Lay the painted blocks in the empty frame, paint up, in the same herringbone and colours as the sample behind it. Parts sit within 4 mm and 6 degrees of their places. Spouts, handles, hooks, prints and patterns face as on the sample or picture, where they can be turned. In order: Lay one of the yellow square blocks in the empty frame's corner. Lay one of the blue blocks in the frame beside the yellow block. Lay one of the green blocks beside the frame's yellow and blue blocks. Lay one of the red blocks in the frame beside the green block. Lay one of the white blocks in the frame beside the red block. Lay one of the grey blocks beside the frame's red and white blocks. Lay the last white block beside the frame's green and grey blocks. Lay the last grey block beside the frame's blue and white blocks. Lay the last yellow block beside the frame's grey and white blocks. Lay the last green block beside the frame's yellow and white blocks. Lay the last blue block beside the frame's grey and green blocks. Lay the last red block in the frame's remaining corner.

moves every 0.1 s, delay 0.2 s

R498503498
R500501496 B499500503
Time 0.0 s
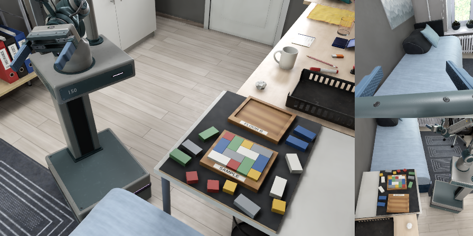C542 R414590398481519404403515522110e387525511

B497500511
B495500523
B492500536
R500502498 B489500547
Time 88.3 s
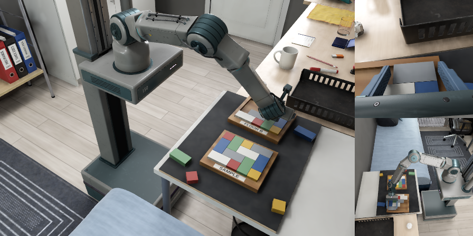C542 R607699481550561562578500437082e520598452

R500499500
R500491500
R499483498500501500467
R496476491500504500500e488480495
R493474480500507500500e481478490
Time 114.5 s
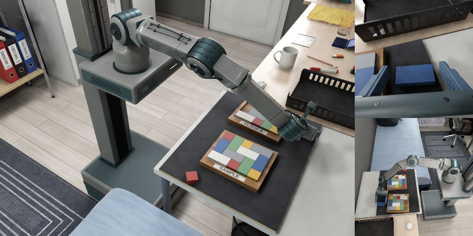C542 R622698454558558557570500429087e522616450

Re501503500
R500500499
R499500499500500500485
hold
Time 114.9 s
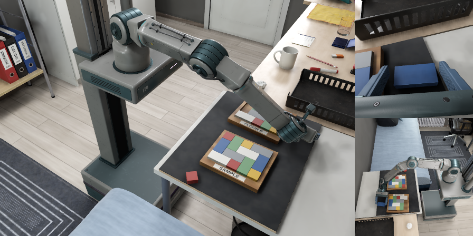C542 R622701455558558557570500428087e522617451

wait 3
R500500500500500500497
hold
hold
R500491500
R500482500
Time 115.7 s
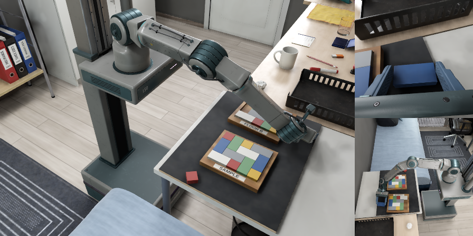C542 R622701454559558557570500428074e522617451

R498471501500505500500
R494468504500510500500
R486469509500515500500
R479478513501517500500
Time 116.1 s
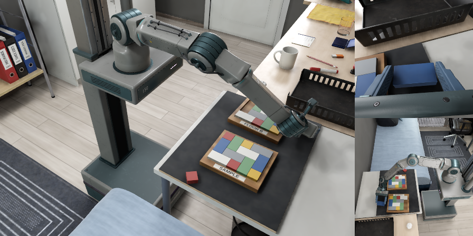C542 R622691455562558553565500424074e519605449

R475487516501518501500
R474495517501519501500
R474500518500519502500
R474503518500518502500e439568451
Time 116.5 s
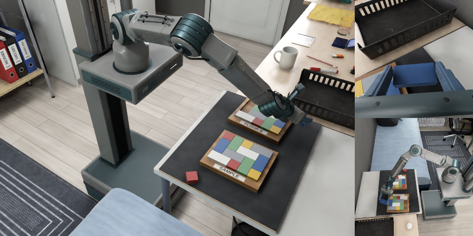C542 R613685462574558535543500410074e504593440

R476500515500517501500e442589460
R479497512500518500500e456587479
R480498512500519500500e473569494
R480501513500519500500e487548501
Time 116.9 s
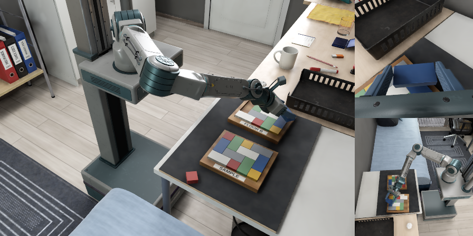C542 R603684468579559516519501402074e481624426

R480501513500519500500
R479501514500519500500
R478501515500519500500e510520508
R478502515499519501500e518508508
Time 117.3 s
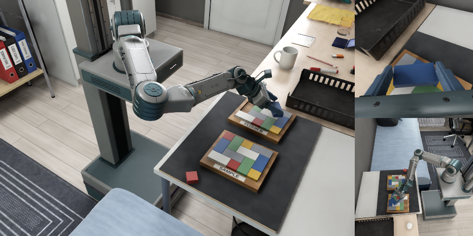C542 R595684474581558494492501400074e477641427

R478502515499519501500e525499509
R477502516500519501500e529495510
R474503517500519500500e535489513
R473504518499519501500e541485516
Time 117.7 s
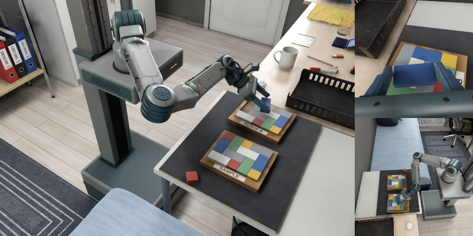C542 R586684481577558473466501406074e486642430

R473506518499518501500e543483519
R474509517499516501500e542485522
R482512512499512501500e534487519
R492514506499508501500e524489513
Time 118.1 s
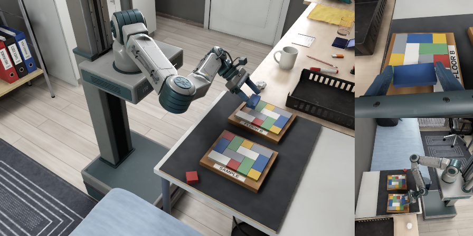C542 R576686488568558455444502417074e501636436

R498510500e512492507
hold
hold
hold
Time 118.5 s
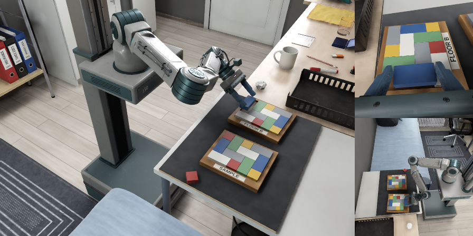C542 R574690490564558450438501422074e508634440

hold
R501502501500501500500e504499503
R501505501e506498505
R501506501499501499500e508496506
R500506500e506497505
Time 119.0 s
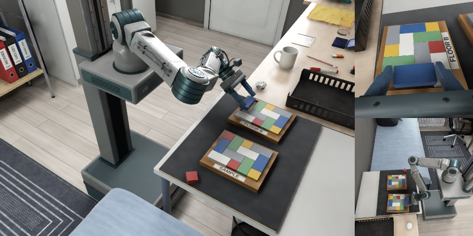C542 R574691490564558449437501422074e509633440

R500505500e504497503
R500506500e503497502
R500506500e504496503
R500506500e505495504
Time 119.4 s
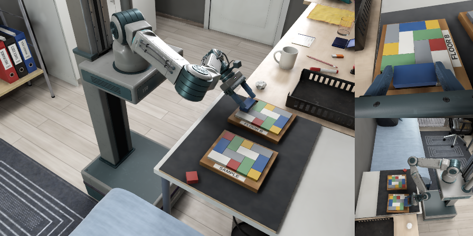C542 R574693490564557448437500423074e511632442

R500506499e505494504
R500505497e503493502
R500503496e502493502
R500502497e502494502
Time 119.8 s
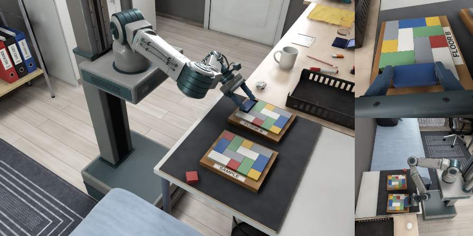C542 R574696490564557448437500422074e513629443

hold
hold
hold
R500500500500500500507
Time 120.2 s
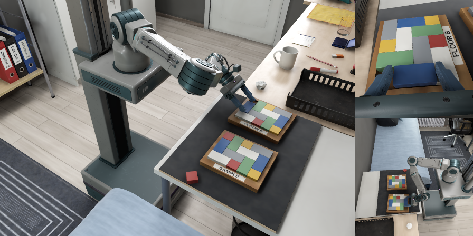C542 R574697489564557449437500422074e513628443

hold
hold
hold
hold
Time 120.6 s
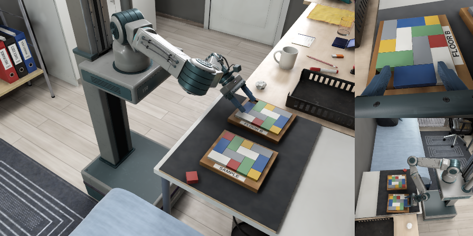C542 R574697489564557448437500422081e513628443

hold
R500491500e504486503
R499483498500501500468e506471503
R492478490500503500500e502458501
R483481480501505500500e496453500
R475486468500507500500e491448499
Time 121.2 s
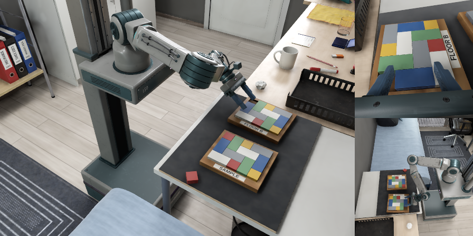C542 R573691488563557448436500423049e514618444

R470492462500509501500e485455495
R467497459500511501500e478474488
R466499458501512501500e471489482
R466501458501513501500e468493479
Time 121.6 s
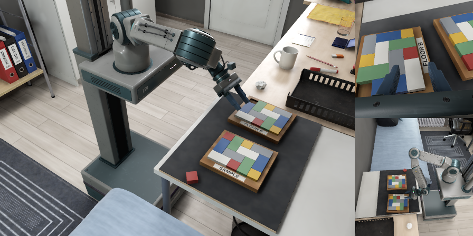C542 R561687474556558441427500432049e508601441

R467501458501513501500e467493481
R467501459500513501500e467493482
R467501459500514501500e466494483
R466501459500515501500e466494485
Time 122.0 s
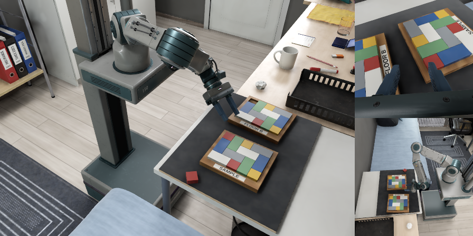C542 R547688457544559433416501446049e495598434

R466501459501515500500e464493487
R467501459501514500500e463491489
R467500459501513500500e463491492
R467500459500513501500e464490493
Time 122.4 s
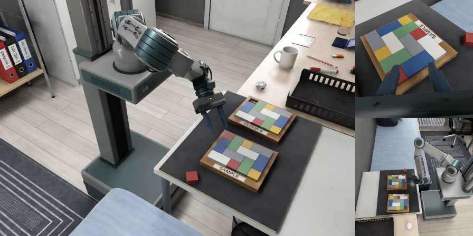C542 R532688441529560426407501464049e480595429

R466501459500513501500e464490494
R467502459501512500500e462491496
R468503460501510500500e463491498
R471504462500508500500e468493499
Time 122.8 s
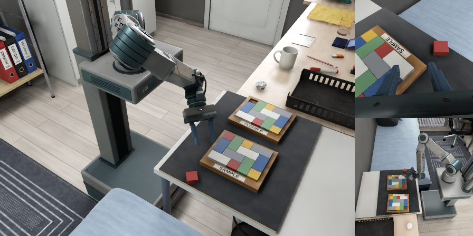C542 R518689425515561423402500481049e464591427

R476506467500507500500e475497499
R485510476500505500500e486504498
R493513484500504500500e494509496
R499510493
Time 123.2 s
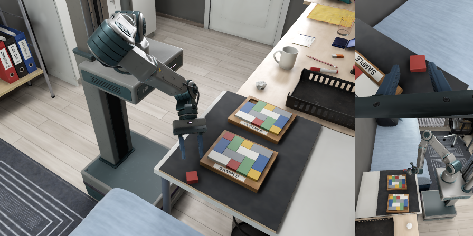C542 R508691411507562422400500491049e454590427

R500504498
hold
hold
R502503492500499500500
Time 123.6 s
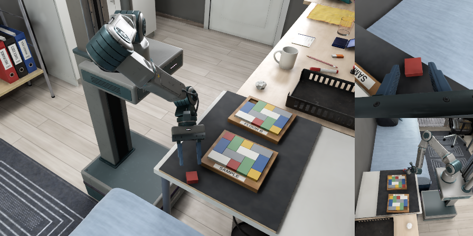C542 R507694410506562421400500493049e454592426

R504507485500498500500
R504512483
R503513486
R502512492
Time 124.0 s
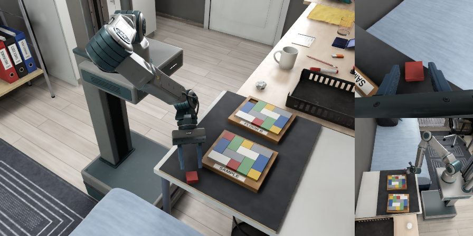C542 R508697405507562422400500491049e454594425

R501509496
hold
R500502500
Re497502499
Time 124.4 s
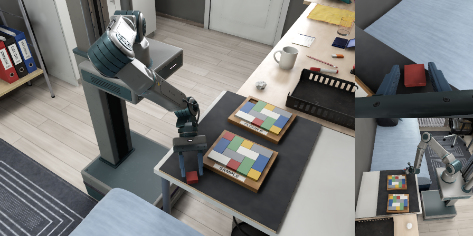C542 R509700402507562422400500491049e454597425

R500500500500500500485
hold
hold
hold
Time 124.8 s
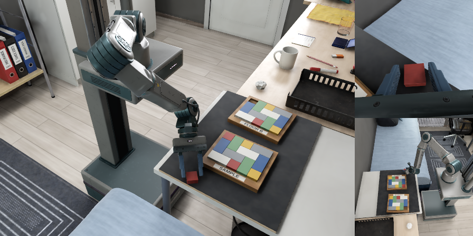C542 R509701402507562422400500491036e454597424

hold
R500500500500500500497
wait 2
R500491500
R500481501
R503470505500499500500e495473508
R507466511500497500500e496470510
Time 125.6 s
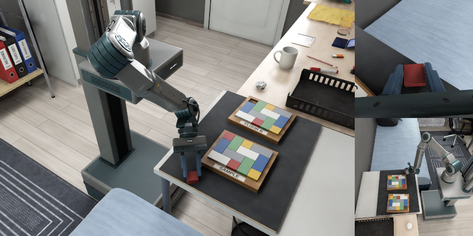C542 R509698402507562422400500491036e453594425

R516470523500495500500e506475509
R525478535500493500500e519485506
R531488543500492500500e529497503
R532495544500491500500e533504502
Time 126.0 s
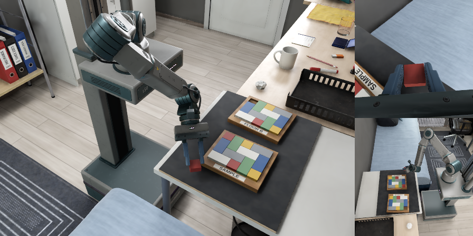C542 R513686409512562422401501486036e456584429

R532499545500490500500e535508502
R532500545500490500500e537510503
R532500546500489500500e538510504
R532501545500489500500e539510506
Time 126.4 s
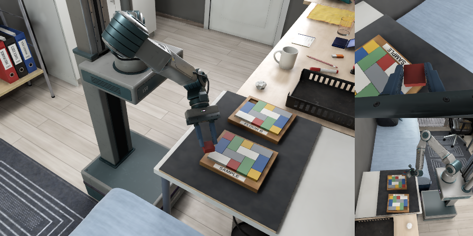C542 R527684426522562424404501473036e470587429

R532500545500488500500e538510509
R532501545500488500500e538510511
R531501545500488500500e538509513
R531500545500488500500e537509514
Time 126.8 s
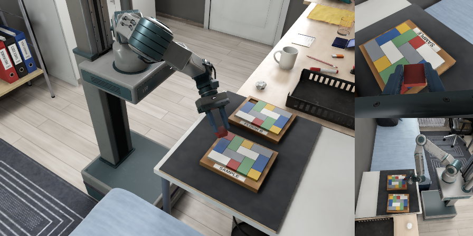C542 R541684445534562429409501458036e486591432

R532500546500488500500e536509515
R532500545500488500500e535509518
R532501545500489500500e535508520
R531500545500489500500e534507523
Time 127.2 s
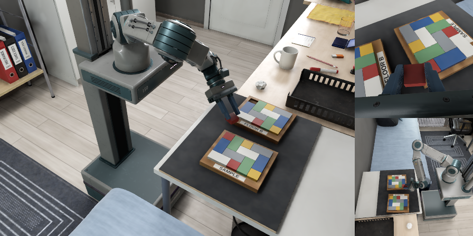C542 R554684463545562435418500443036e502595439

R532500546500489500500e533507524
R531500545501490500500e530508525
R531501545501491500500e529509525
R530502544500492500500e529509528
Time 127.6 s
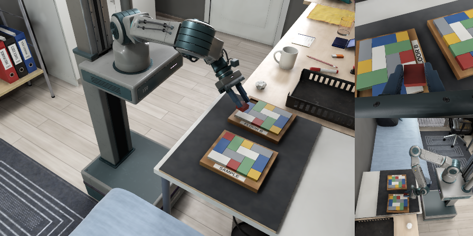C542 R568684481554562443427500431036e515598448

R527505539500493499500e526511526
R522508532500494500500e521512523
R513512519500496500500e513512513
R506514509
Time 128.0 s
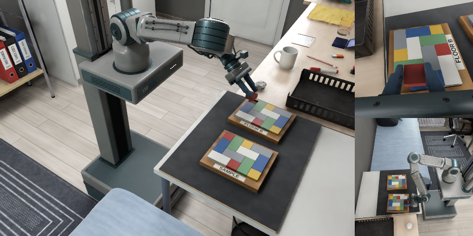C542 R580686497560561449435500424036e526602458

R501510502
R500503500501499500500
hold
hold
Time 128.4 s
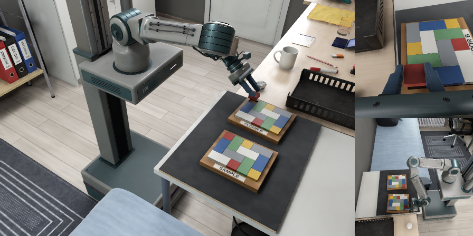C542 R583690501561562451437500422036e528605460

R500500500
R500502500
R500504499499500499500
R500506499
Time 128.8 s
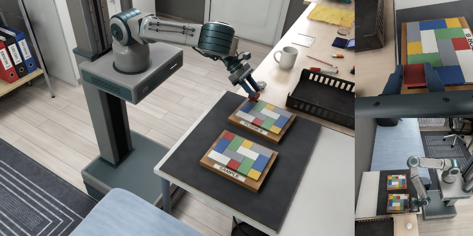C542 R583690501562562451438501422036e528605459

R500506500
R500506500
R500506500
R500506500
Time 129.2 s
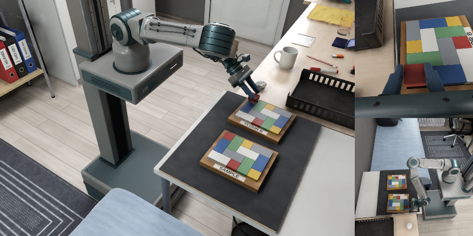C542 R583693500562561451437500422036e529607460

R500506500
R500506499e500507498
R500505498
R500504496
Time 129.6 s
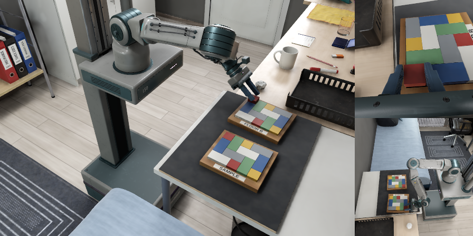C542 R583695500562561451438500422036e530609460

hold
hold
R500500499500500500508
hold
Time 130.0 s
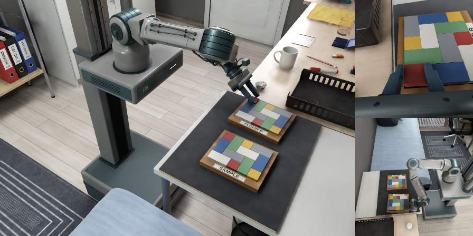C542 R583697500562561451438500422036e529610460

hold
hold
R500491500
R500481501500500500540
R498470502500500500540e494478497
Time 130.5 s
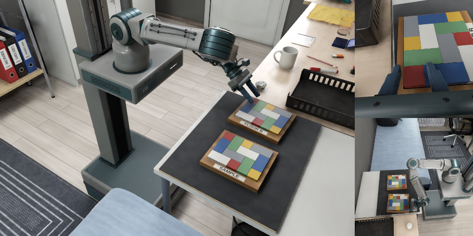C542 R583696499562561451438500422044e529609459

R496463503500500500535e491474495
R491456505e489468496
R488452508e489466499
R486454510e489468500
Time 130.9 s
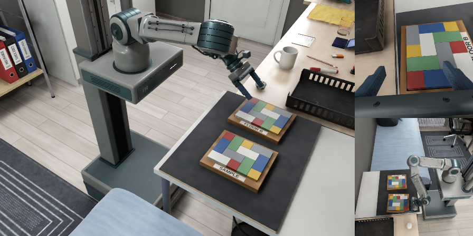C542 R582684500562561451438501422110e526598458

R487460510500500500500e490472502
R489470508e492478503
R492478506e494484502
R496488503
